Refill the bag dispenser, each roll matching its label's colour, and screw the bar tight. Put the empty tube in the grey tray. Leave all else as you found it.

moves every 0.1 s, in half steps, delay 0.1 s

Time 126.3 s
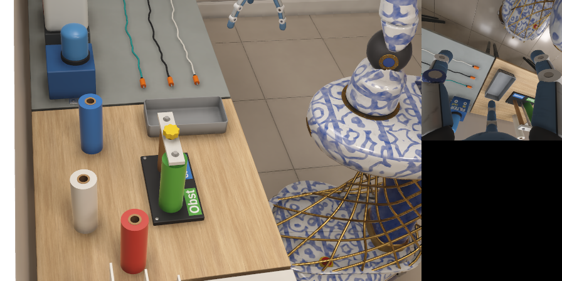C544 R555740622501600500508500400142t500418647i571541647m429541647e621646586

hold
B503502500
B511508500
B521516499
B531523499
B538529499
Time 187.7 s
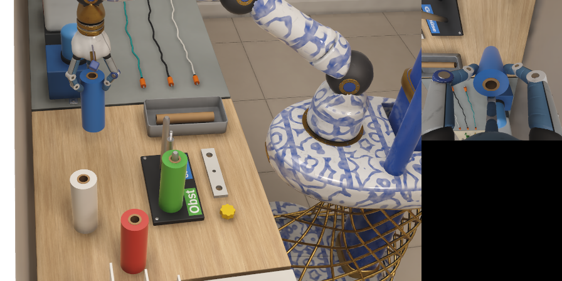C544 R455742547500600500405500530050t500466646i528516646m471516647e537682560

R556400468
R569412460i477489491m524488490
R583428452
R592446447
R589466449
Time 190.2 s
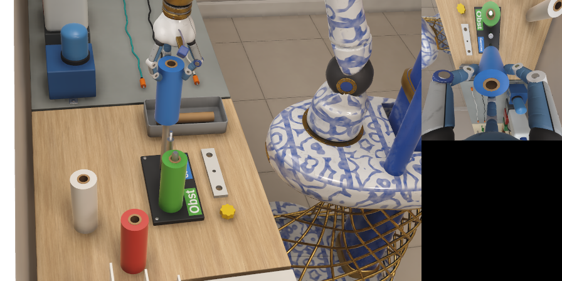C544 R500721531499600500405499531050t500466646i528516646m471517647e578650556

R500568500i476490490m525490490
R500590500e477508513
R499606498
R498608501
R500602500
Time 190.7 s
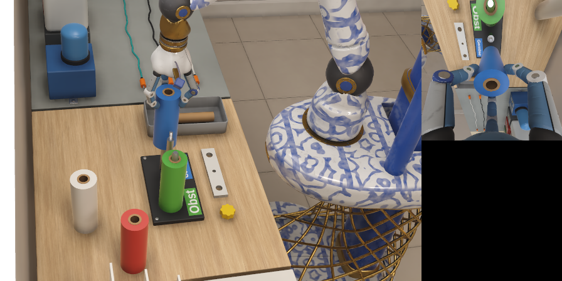C544 R500747531499600500405499531050t500466646i528516647m472517647e570653558

R500590500
R500568500
R500544500
R501530502
R501520502
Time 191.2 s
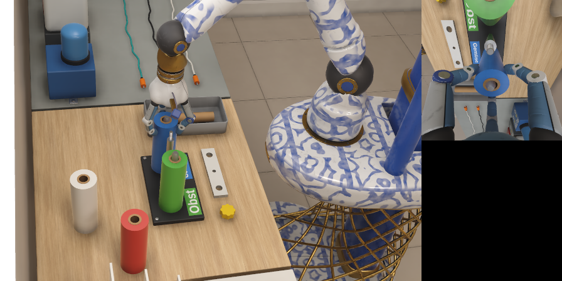C544 R500764531499600500405499531050t500466646i528516647m472517647e563657559

R500510500
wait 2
Rt500514496i475491490
R500500500t500511497i481493493m519492493
R500502500t500504499i493498498m507497498
Rt500499500i501500500m499500500
Ri501500500m499501500
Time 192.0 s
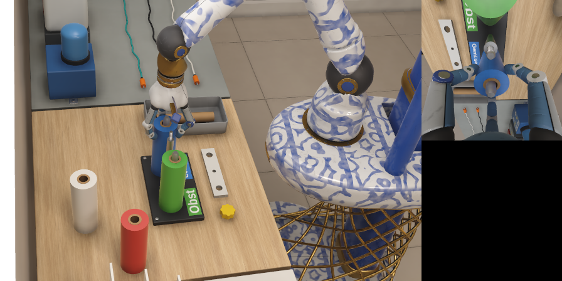C544 R500765530499600500405499531053t500465646i530517647m470518647e562657559

Rt500498500i501501500m499501500
Rt500498500i501501500m498501500
R500496500t500494500i506504500m494503500
R500480500t500488501i512507500m490505500
R500458500m490505500
R501426502500494500500t500493500i507504500
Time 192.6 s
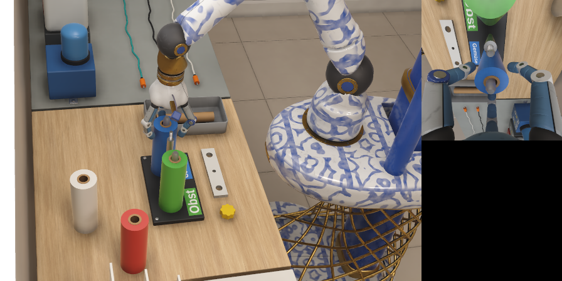C544 R500761531499600500405499531074t500454647i539523647m462522647e564656559

R504404500500488500500
R523416500500486500500
R548444503502484499500
R581486504502480499500
R603524508501476497500
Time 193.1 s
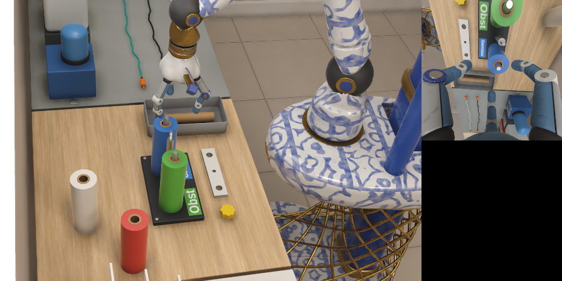C544 R506744531498600500402498520080t500452646i541524647m459524647e576650557

R606562508501474497500
R589588507501474497500
R565610504501474497500
R541620504501474497500e438518524
R522628501500476500500e404532530
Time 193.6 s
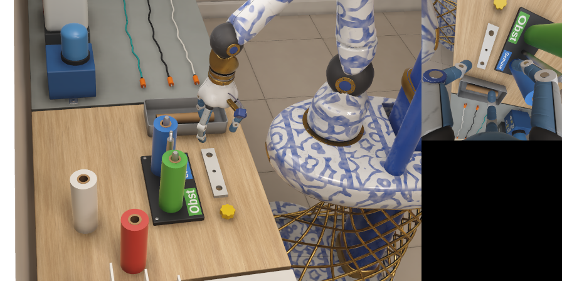C544 R530768533500600500400500494080t500452646i541524647m459524647e583648556

R509624499500480500500
R503604498500484500500
R502584499500488500500
R500554500500492500500
R498530501
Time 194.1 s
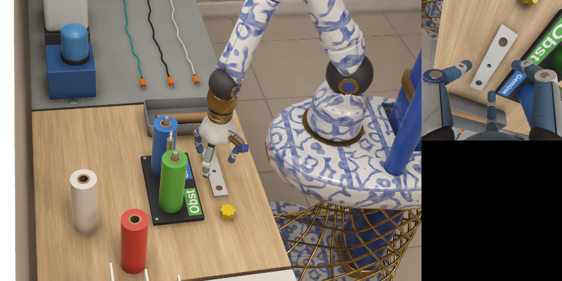C544 R532794533501600500402501480080t500452646i541524647m459524647e560658556

R498512501
hold
hold
hold
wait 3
R500510500t500506500i495497500m505497500
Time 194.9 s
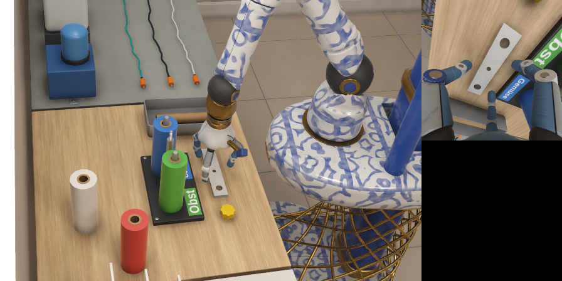C544 R532795533501600500402501480080t500452646i541524647m459524647e559659556

R502522499t500511500i490494500m510494500
R501526497t500512500i490494500m511494500
R499522498t500512500i489494500m511494500
R500512500501498502500t500502500i497498499m503498499
Rt500504499i494496498m506497498
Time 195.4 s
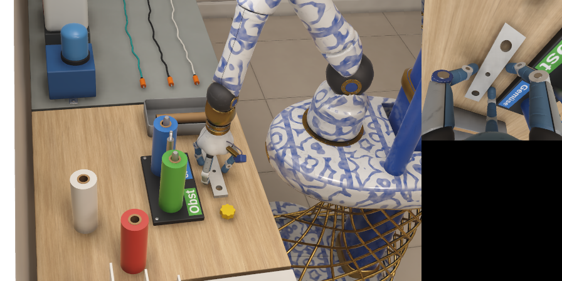C544 R531800533500600500402500479053t500466647i530518647m470517647e555662553

R502502499500500500500t500504499i494496498m506496498
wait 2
Ri498498500
Rm502498500
R498498501i499498500
R498488501
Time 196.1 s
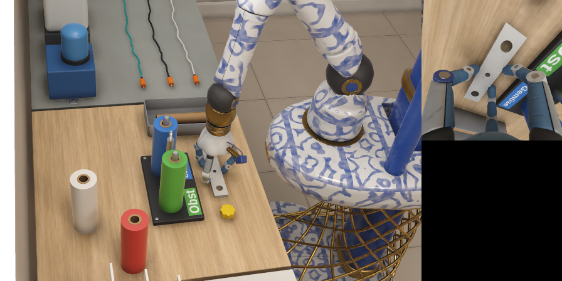C544 R532800532500600500402500479047t500467646i526516646m474516646e555662553

R500472500
R503446501
R500420500
R498394501
R496380498
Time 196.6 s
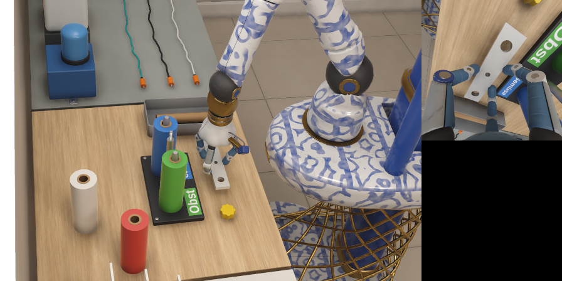C544 R532790532500600500402500479047t500467646i526516646m474516646e564656557

R491374492
R481376483
R464384472
R448396461
R435424454
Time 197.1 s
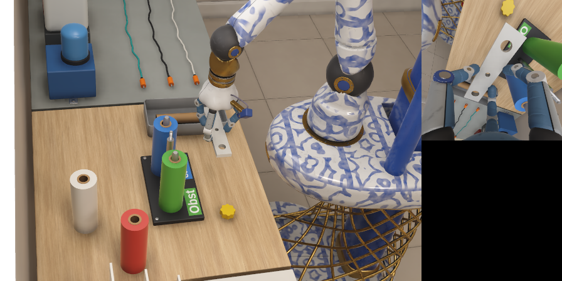C544 R527758529499600500402500480047t500467646i526516646m474516646e587647555

R431454452e438518517
R444478463
R464492477
R484498488498500501500
hold
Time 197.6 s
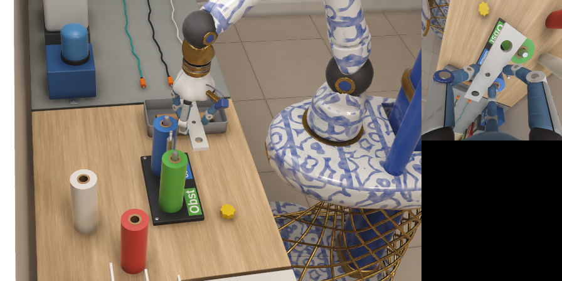C544 R513747519500600501402501479047t500467646i526516646m474516646e576650557

hold
hold
hold
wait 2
R489500497
R476500495
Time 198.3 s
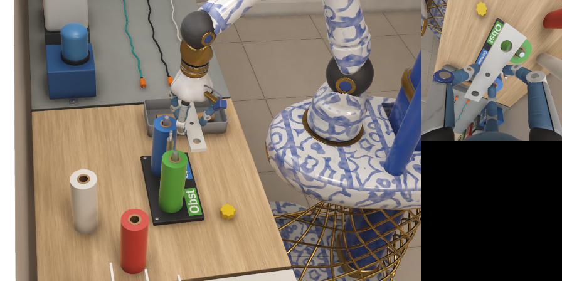C544 R512747519500600500402500479047t500467646i526516646m474516646e576651557

R461500492
R453498490
R458502492
R471508494499498503500
R486514496
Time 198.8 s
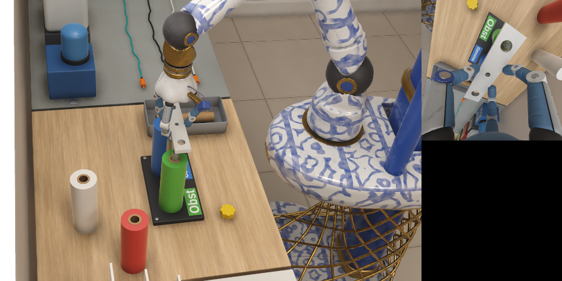C544 R502748517500600500402500479047t500467646i526516646m474516646e565655557

R495518499
R497522499
R500526500
R500528500
R500526500
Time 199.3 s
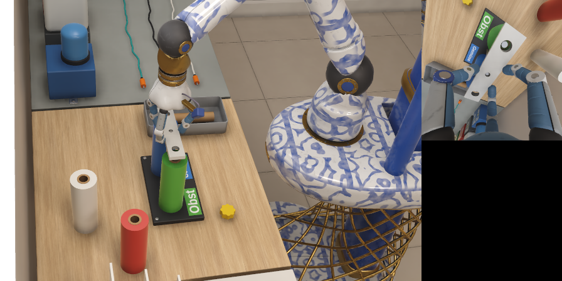C544 R501753516499600500402499478047t500467646i526516646m474516646e563657557

R500516500
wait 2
Ri498499499
R500502500t500501500i499500500m500499500
Rt500499500i501500500m499500500
R500500500t500498500i502500500m499501500
R500496500t500498500i503501500m498501500
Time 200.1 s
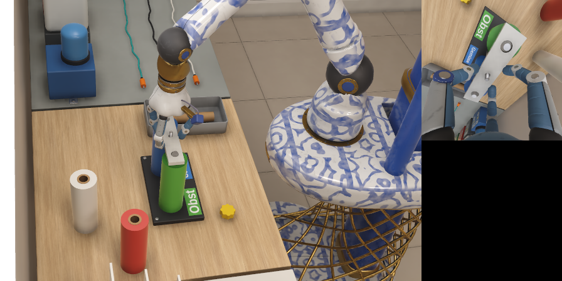C544 R501756516499600500402499478048t500465646i526516646m474516646e562658557

R500488500t500497500i503501500m497502500
R503470501500496500500t500495500i506503500m493504500
R506452499500488500500t500489500i511506500m488506500
R523442492502470499500t500485500i515508501m485508501
R543444482502452499500t500488500i513507500m487507500
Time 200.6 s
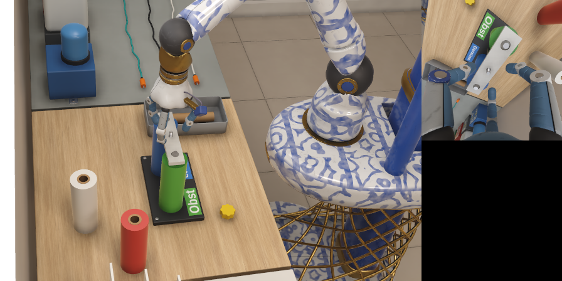C544 R503747515499600500405499468071t500455647i536521646m463522646e566655557

R572468468500440500500i509505500e553476500
R596494459500434500500t500498500i504502500m496502500e559474494
R608520455502426499500e556478489
R605540454502420499500e540484486
R593564461501416497500e510496494
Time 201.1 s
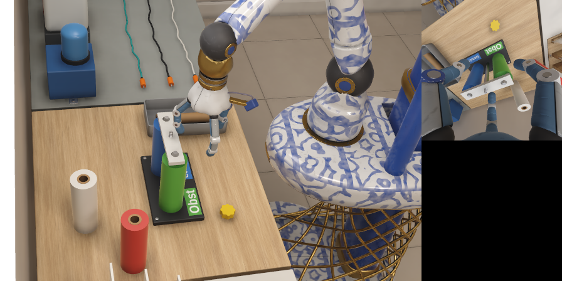C544 R524746506499600500436499423088t500448647i545526646m455526647e579649556

R578582467501414497500e475508501
R557600474499416498500e440524504
R538610483499422498500e415536500
R522616490500428500500e404548490
R509612495498436501500
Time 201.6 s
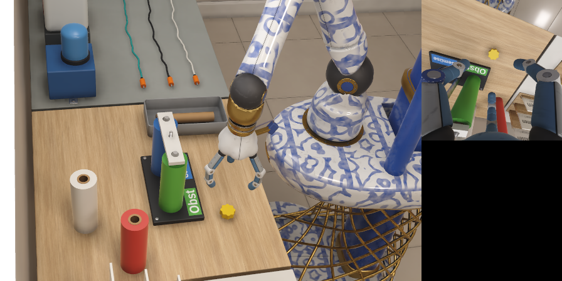C544 R540774499500600501513501401088t500448647i545526647m455526647e564656554

R503596498498450501500
R500572500500464500500
R500546500501480502500
R498526501501492502500
R501510502
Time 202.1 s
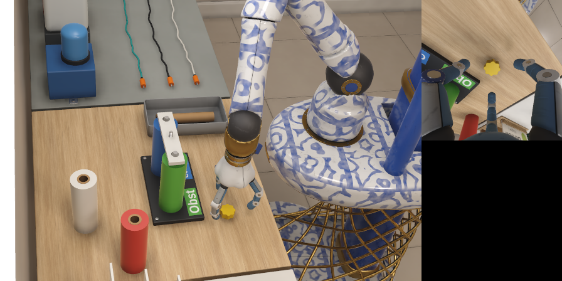C544 R541791499500600501542500409088t500448647i545526647m455526647e552665549

hold
R500500500
hold
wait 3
R500514500t500506500i495497500m505497500
R500528500500498500500t500511500i490494500m509494500
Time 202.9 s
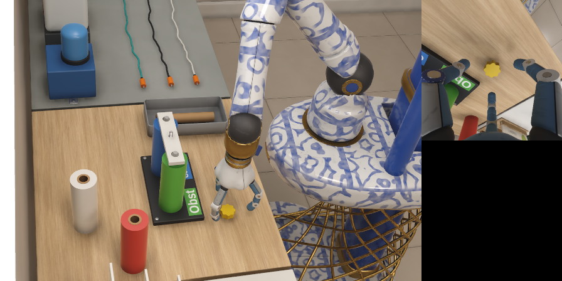C544 R541792499500600501542501409088t500448647i545526647m455526647e551665548

R499534498t500512500i490494500m510494500
R499532498t500512500i490494500m510494500
R500520500t500512500i490494500m511494500
Rt500512500i490494500m511494500
Rt500512500i489494500m511494500
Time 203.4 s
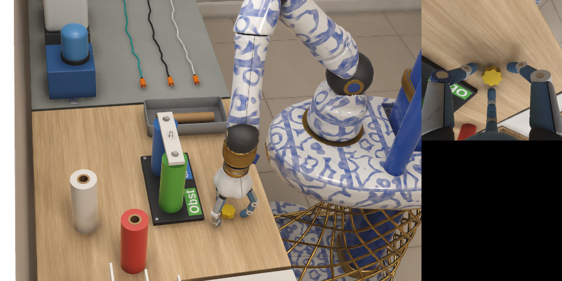C544 R541799499500600501543500410058t500464647i533519647m467519647e548669544

Rt500512500i489494500m511494500
Rt500511500i489494500m511494500
Rt500503499i496498499m504497499
Rt500505497i493496496m507496496
Rt500508495i489493493m511493493
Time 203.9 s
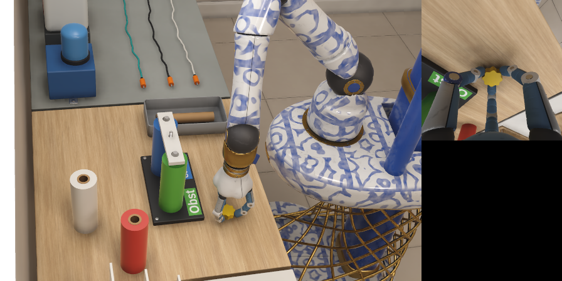C544 R541799499500600500543500410031t500478647i521513648m479512648e548669544

Rt500506497i493495496m508496496
R500498500m507497497
R500486500500498500500
R500470500500494500500m506496497
R501442502500478500500
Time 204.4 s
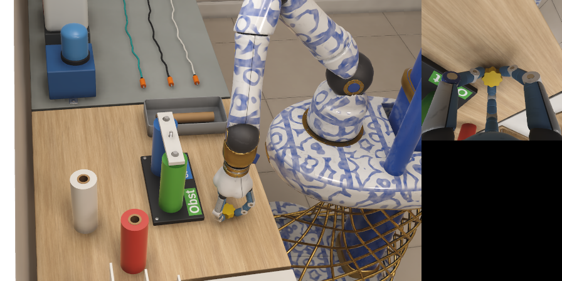C544 R541797499500600500543500410030t500478646i521512646m480512646e549667546

R501416502500462500500
R499394503500448500500e544464569
R495384503500440500500t500507497i491495496m508495496e543470572
R483380510500432500500t500508497i490494496m509494496
R473384518501426497500m510494496
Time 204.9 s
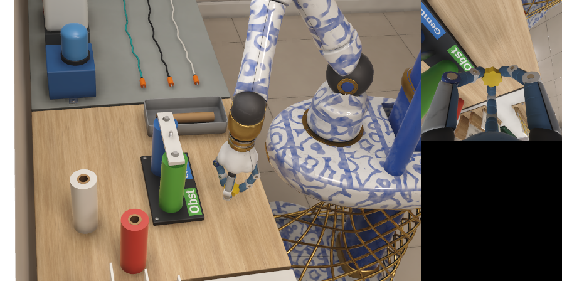C544 R540772500499600500576501435030t500478646i521512646m480511646e561659562

R454394529501420497500t500508497i490493496
R437408538500418500500
R420424550500418500500
R412444555502422499500
R411466553503432501500
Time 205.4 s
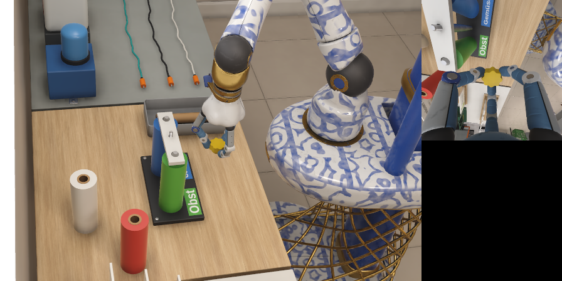C544 R525748509500600499600500501030t500478646i521512646m480511646e559665581

R421482547501446502500
R442492536501462502500
R463498524501478502500
R483500510501490502500t500507497i492494496m507495496
Rt500505498i494495497m505496498
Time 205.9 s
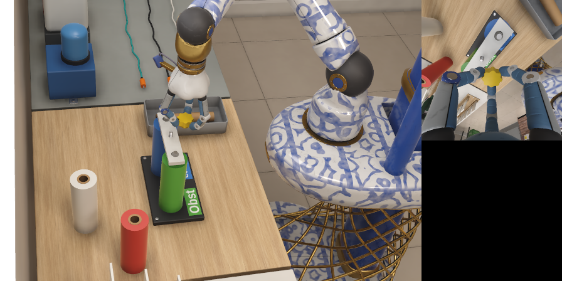C544 R509745518500600500593500538030t500478646i521512646m480511646e553672586

hold
R500500500
hold
hold
hold
R486500496
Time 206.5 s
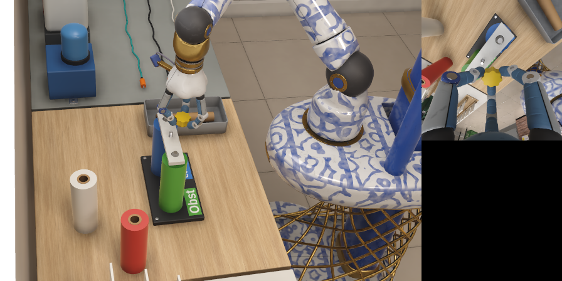C544 R509745518500600500592500538030t500477646i521511646m480511646e553672586

R474502492
R471510489
R476514491
R486516496
R495516499e490514503
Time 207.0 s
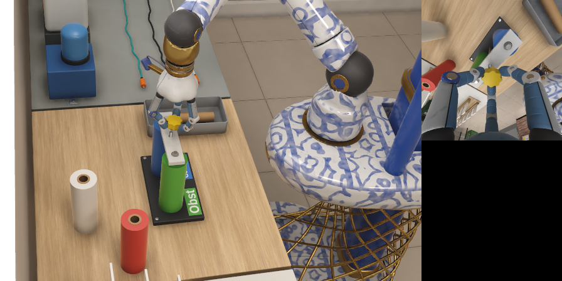C544 R503747516500600500592500538030t500477646i521511646m480511646e549675583

R500518500
R500516500
R500514500
R501514502
R500508500500504500500
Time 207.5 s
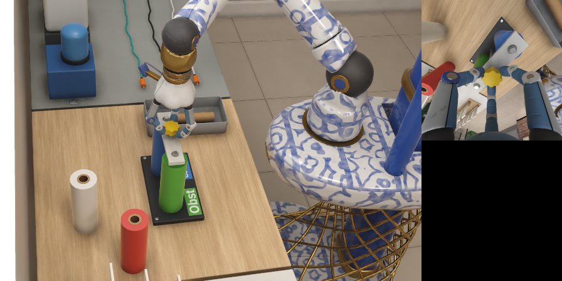C544 R503751516500600500592500538030t500477646i521511646m480511646e547677584

R498502501500510500500
R498500501500526500500t500507497i494495497m508496497
R500500500500548500500m507496497
R500500500500576500500i493494497m508495497
R500500500500596500500t500508497i491494496m509494496
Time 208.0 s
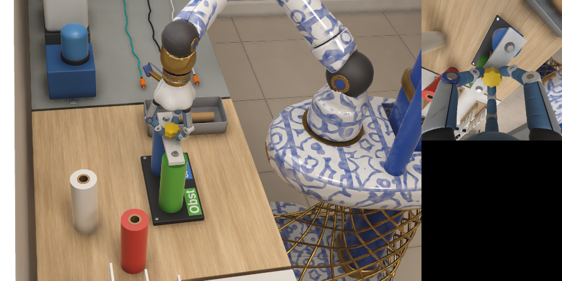C544 R503752516500600500599500513030t500477646i521511645m480512646e550674581

R500500500500606500500t500509497i490494496m509493496e521468476
R500500500500610500500
R500500500499610498500m508493496
R500500500500610500500
R500500500500610500500
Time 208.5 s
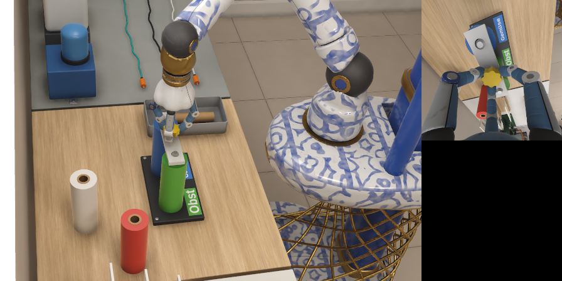C544 R503752516500600500566500425030t500477646i521511645m480511646e556665573

R500500500500610500500
R500500500497610499500e517480474
R500500500497608499500
R502500499499608498500
R502500499500608500500
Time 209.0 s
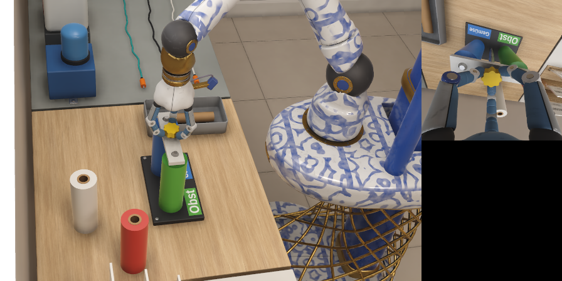C544 R503752516500600500472500404030t500477646i521511646m480511646e561659565

R502500499500610500500
R501500497499610498500e511490475
R501500497499608498500
R502500499500608500500
R501500497500610500500
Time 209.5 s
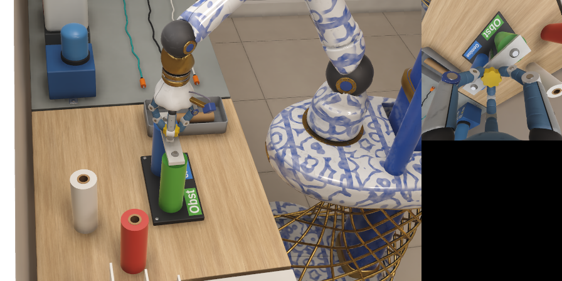C544 R503752516500600500404500472030t500477646i520511646m480511646e565656557

R501500497498608501500
R501500497498608501500e507496484
R501500497499610498500
R501500497499610498500
R501500497500608500500
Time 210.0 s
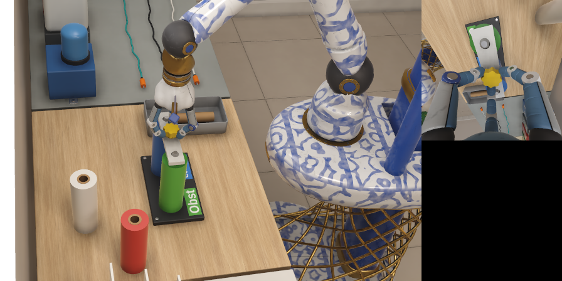C544 R503752516500600500418500558030t500478646i520511646m479511646e567655554

R501500497500608500500
R501500497498610501500
R501500497498610501500
R501500497499610498500
R501500497499608498500
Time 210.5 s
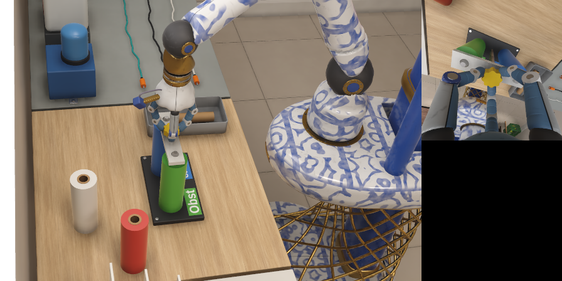C544 R503752516500600500515500599030t500478646i520512646m480512646e569653547

R501500497500604500500e501500490
R501500497500582500500
R499500498500558500500
R501500497500544500500
R501502497500540500500e506500478
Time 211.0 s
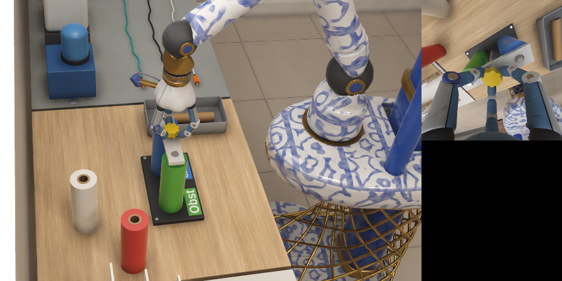C544 R503752516500600500579500562030t500478646i521511646m480512646e570653545

R501502497499540498500e515500450
R501504497499542498500e524504424
R501504497502542499500e526510412
R502504499502542499500t500509496m507492496e526516404
R501504497502540499500e523524404
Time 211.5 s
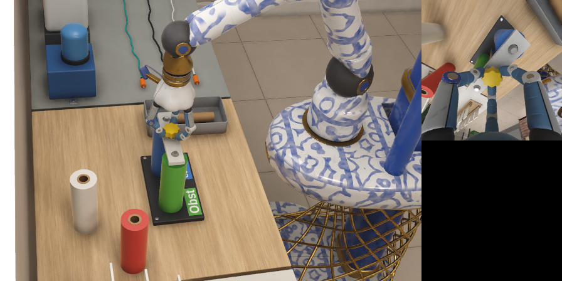C544 R503752516500600500595500531029t500478646i521511646m481512646e574654532

R501504497500540500500e521534400
R501502497501528502500e516530427
R501502497503512501500
hold
Ri488495496m506492497
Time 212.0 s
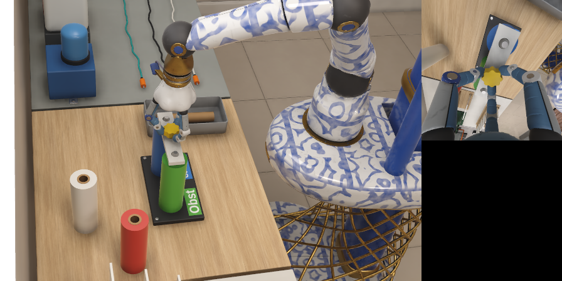C544 R503752516499600500600501503030t500478646i522510646m481511645e579660513

Rt500509496i489496496m505493497
R502502499499498498500t500504499i495498499m502497499
R501500497499496498500t500499500i500499500m500501500e499506491
R501498497500492500500t500499500i501500500m499501500e502506487
R501498497500486500500t500498500i502501500m499501500e501504490
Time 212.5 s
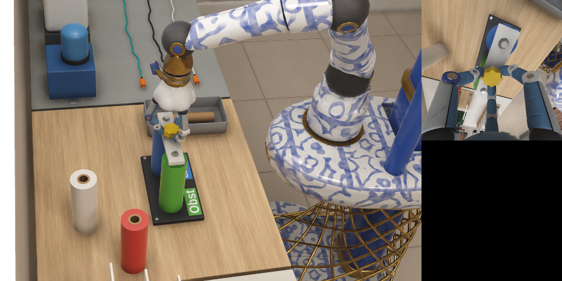C544 R503751516500600500600500504032t500476646i523511646m480512646e579660512

R500498500500456500500t500498500m498501500
R500500500500418500500t500496500i502501499m496502500
R501500502500396500500i503500499
R501500502500390500500
R501498502501390502500t500498500i501501500m498501500
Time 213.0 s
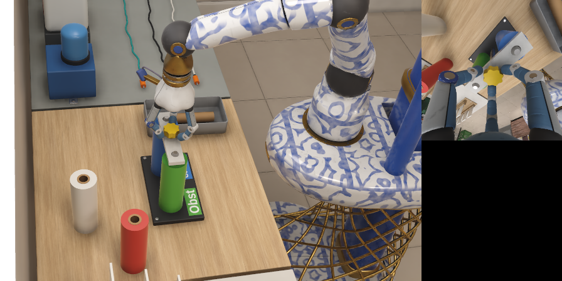C544 R503751516500600500579500561040t500472646i526513646m477514646e578658517

R500498500501390502500m498501501
R498498501500390500500i499502501m498501501
R498500501500392500500t500499500m498501501
R500500500500392500500
R502498499500390500500
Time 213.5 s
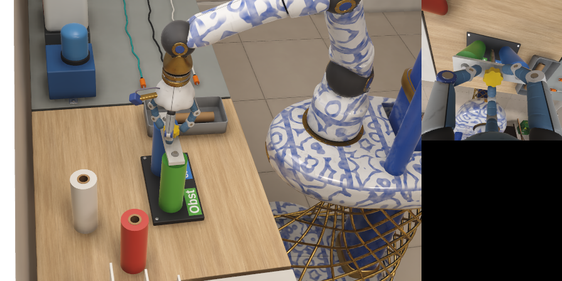C544 R503751516500600500492500600044t500470646i526515647m475515647e577655525

R500498500500390500500
R500500500500390500500
R500500500500390500500
R500500500500392500500
R501498502498390501500
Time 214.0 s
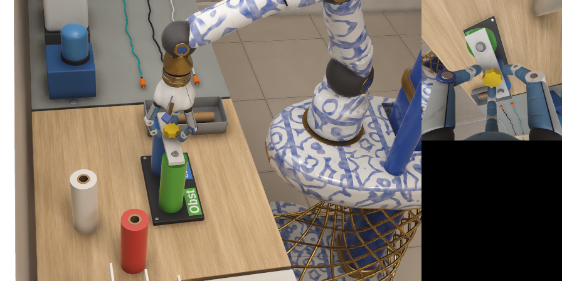C544 R503751516500600501416500555044t500470646i526515647m474515647e575654529

R501498502500390500500
R498500501500392500500
R497500499500392500500
R500500500500390500500
R501500502501390502500
